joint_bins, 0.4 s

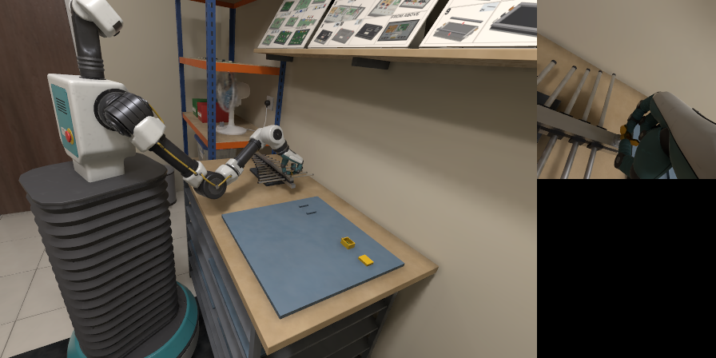R joints 36 17 90 -4 -88 29, 587 -396 95, 5 -3 -100, 82 -57 6, 2, tips 18 34 106, 19 58 108, 6 45 62, -11 42 56, -22 42 51. Torso joints 329. Base. Camera -291 -924 542, 73 54 -42, 63 -77 9

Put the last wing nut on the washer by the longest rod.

125 128 126 128 133 129 1 128 128 128 128 128 128 128 128 128 128 128 128 128 128 128 128 128 128 128
